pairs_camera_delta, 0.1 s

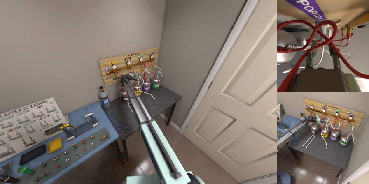R -37 -213 1152, 51 -35 79, 18 -85 -49, 35. Head -4 38. Camera 865, 0 -79 -62

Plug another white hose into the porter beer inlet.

position x=+12 y=+19 z=-40 rotation rx=+0.0 ry=+0.9 rz=+0.3 grip=+1 | head pan=-0.2 tilt=+0.0
